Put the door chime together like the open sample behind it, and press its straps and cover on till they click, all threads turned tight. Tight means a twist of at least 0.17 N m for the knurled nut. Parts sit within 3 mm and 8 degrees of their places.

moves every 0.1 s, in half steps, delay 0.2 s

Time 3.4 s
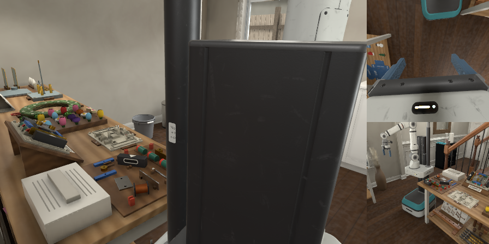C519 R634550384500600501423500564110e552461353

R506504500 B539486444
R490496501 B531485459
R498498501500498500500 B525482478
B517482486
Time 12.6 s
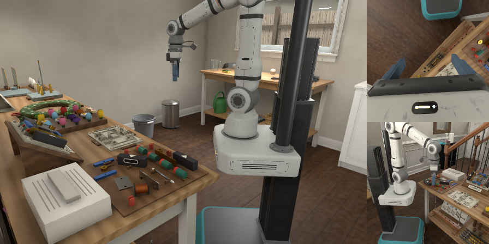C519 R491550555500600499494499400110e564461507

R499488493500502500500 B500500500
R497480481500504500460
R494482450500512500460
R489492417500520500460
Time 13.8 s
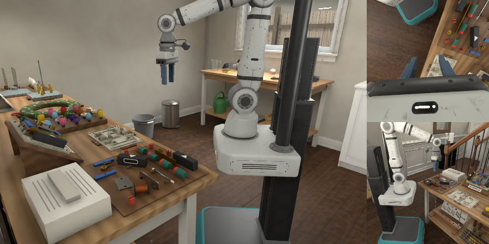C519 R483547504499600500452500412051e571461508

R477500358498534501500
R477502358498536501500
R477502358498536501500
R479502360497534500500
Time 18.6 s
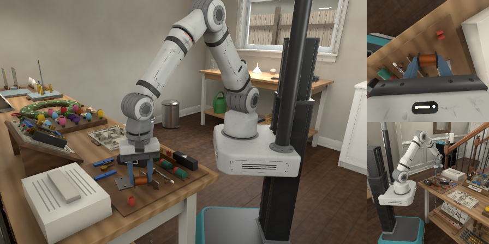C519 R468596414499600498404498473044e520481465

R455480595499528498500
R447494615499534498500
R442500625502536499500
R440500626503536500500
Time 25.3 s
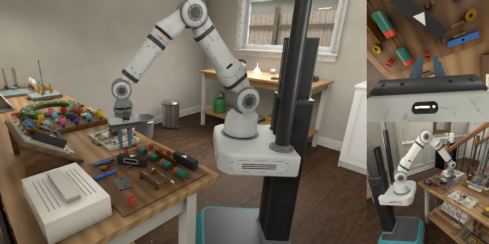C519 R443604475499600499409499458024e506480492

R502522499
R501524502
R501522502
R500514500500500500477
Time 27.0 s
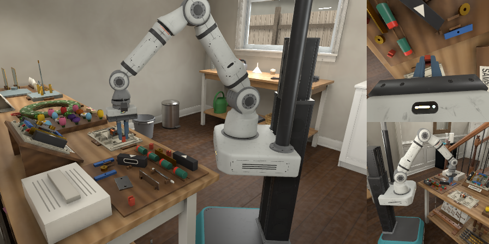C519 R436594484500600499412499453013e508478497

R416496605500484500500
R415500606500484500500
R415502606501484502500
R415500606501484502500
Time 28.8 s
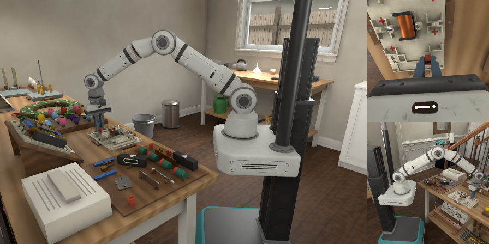C519 R399607530499600500426499433013e480505519

R499506498
R502504499
R504502499
hold
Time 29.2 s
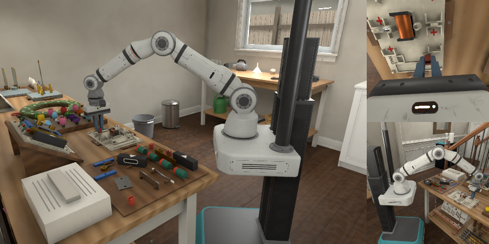C519 R399609529499600500426499433013e480506518

hold
R501502502
R500502503
hold
R498506501
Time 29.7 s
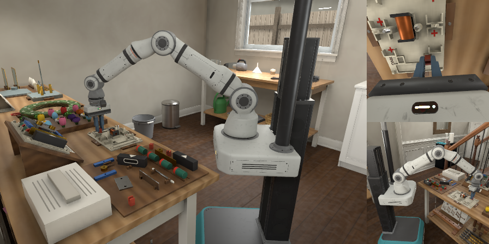C519 R399609530499600500426499433013e480506518

R500508500
R502510499
R502506499
hold
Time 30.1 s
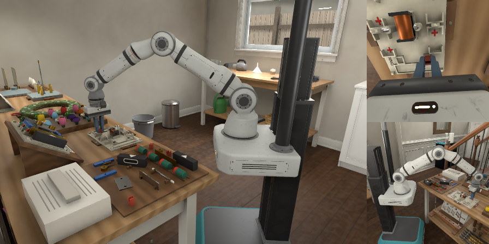C519 R399610530499600500426499433013e479506519

hold
R500500500499500498510
R500500500499500498506
hold
hold
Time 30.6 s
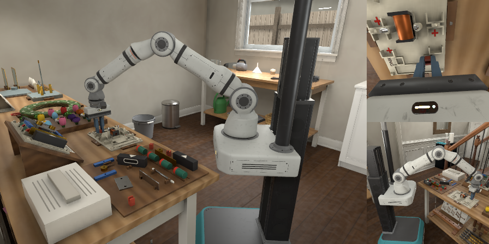C519 R399611530500600500426500433015e479507519

R500490500
R500478500
R505460496501498502500
R512442492500496500500
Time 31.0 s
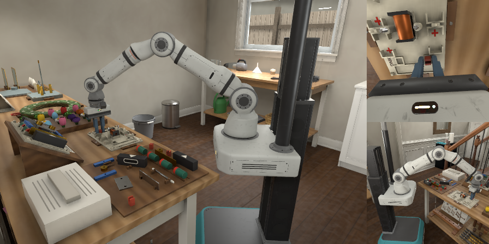C519 R399610530500600499426500433019e480506519

R534442481500492500506
R562462465500484500500
R589482447500476500500
R607494437500472500500
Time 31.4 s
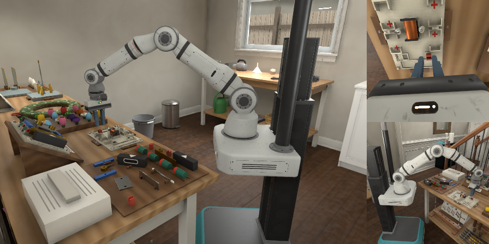C519 R404599527499600500429499430022e487496516

R615498434500470500500
R617500433499470498500
R615500432499470498500
R614500433499470498500
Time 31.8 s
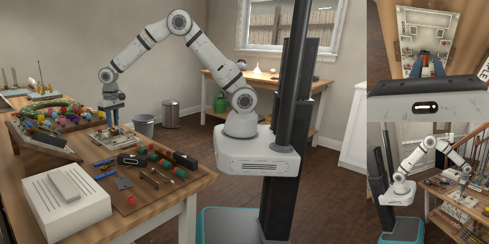C519 R426598514499600500445499417025e502482510

R615498432500470500500
R615498432500470500500
R605504438499474498500
R587514451499478498500
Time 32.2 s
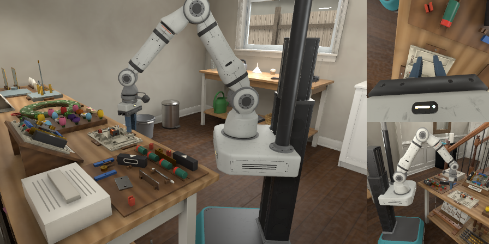C519 R450598500499600500464499407025e517472503

R559524464499484498500
R531530481
R510526494
R502514499
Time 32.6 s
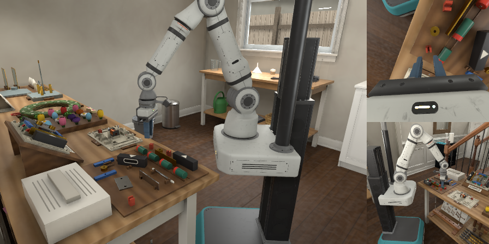C519 R466601490499600499478499402025e522470500

R500502500500498500500
R500500500
hold
R500506500
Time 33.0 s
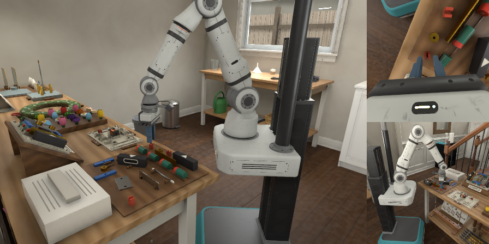C519 R467604490499600499479499402025e521470500

R500514500500502500500
R501522502
R501526502
R500522500500500500475
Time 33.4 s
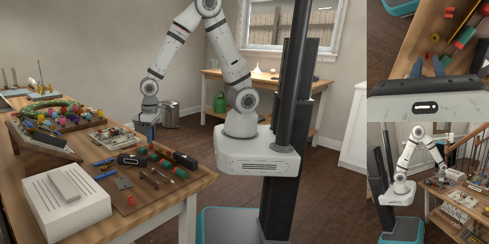C519 R467607490499600499478499402025e519471500

hold
R500502500
hold
hold
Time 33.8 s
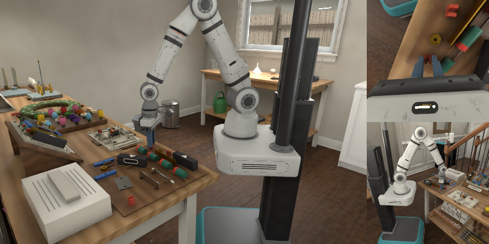C519 R467610490499600499478499402015e516473499

hold
R500490500
R500474500
R494450505500496500500
R485424516500492500500
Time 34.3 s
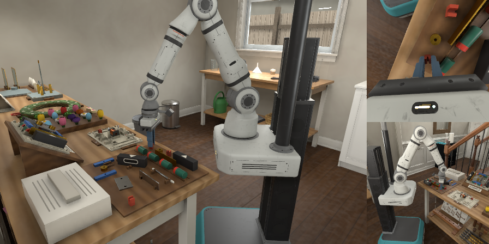C519 R467608490499600499478499402015e518472499

R463422537500482500500
R435446562502468499500
R411476583502456499500
R401492594500450500500
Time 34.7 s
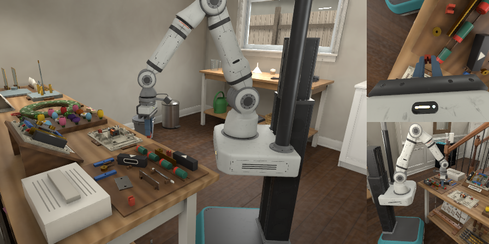C519 R462594495499600499487499401015e524469504

R400498598501448502500
R397500598501448502500
R397502598501448502500
R397502598501448502500
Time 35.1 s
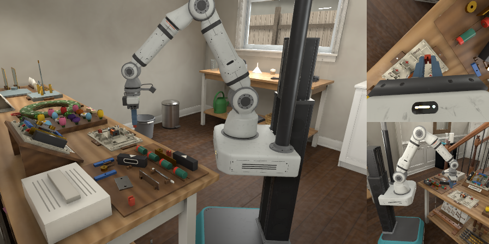C519 R441592514500600499523499403015e510476512

R403508592501452502500
R412518582501456502500
R433534563501466502500
R456548541501478502500
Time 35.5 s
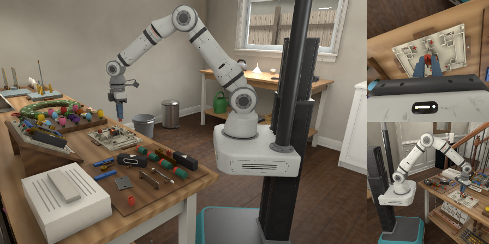C519 R418594536500600499559499419015e496487521

R476554521501488502500
R491550508
R498534501
R500516500
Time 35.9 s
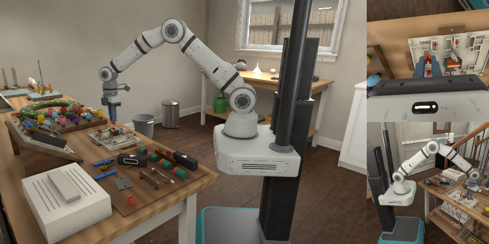C519 R412603542500600499567500426015e489496524

hold
hold
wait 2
R500504500
R500508500
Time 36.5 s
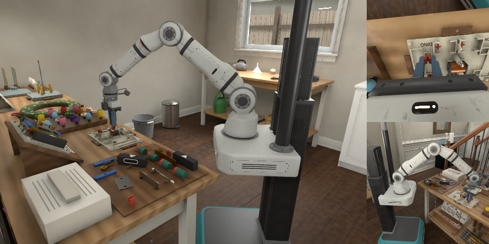C519 R412606542499600500567500426015e488497525

R500508500
R500506500
R502502499
R503502497
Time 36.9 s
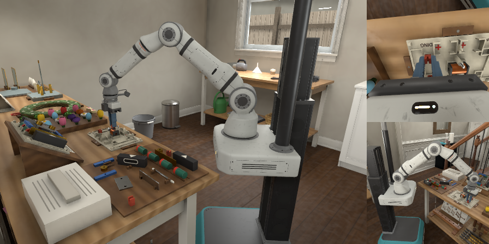C519 R412608542499600500567500426015e487497525

hold
R503500500
R501500502
R500500503
R498502501
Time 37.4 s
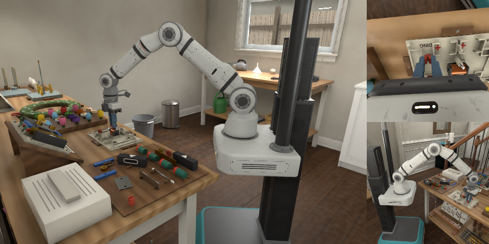C519 R412608542499600500567500426015e487497525

R500504500
R502506499
R500508500
R500506500
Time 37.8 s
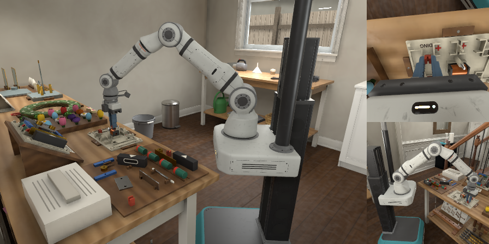C519 R412609542499600500567500426015e487498525

R500504500
hold
hold
R500500500500500500510
R500500500500500500505
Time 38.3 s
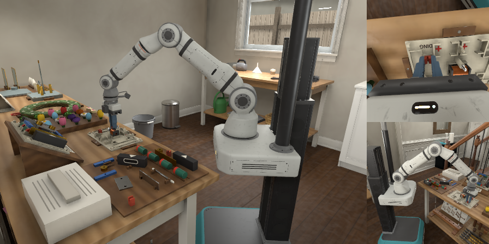C519 R412610542499600500567500426015e487498525

hold
hold
R500496500
R500484500
R503466497
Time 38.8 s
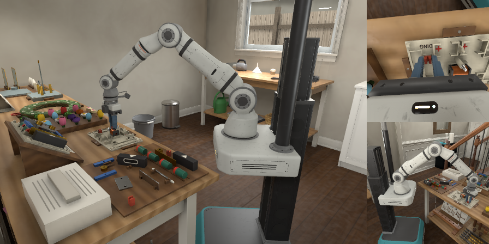C519 R412610542499600500567500426020e487498525

R514448488500498500500
R527440474500494500505
R555456450500490500500
R579480426500486500500
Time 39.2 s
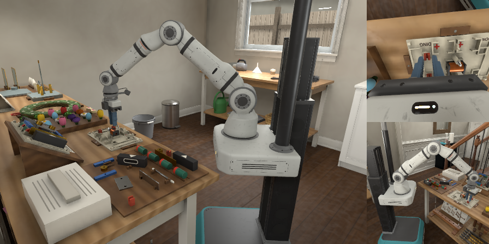C519 R414602540499600500568500427020e492492523

R597494410500482500500
R602498406500482500500
R603500405499482498500
R603500405499482498500
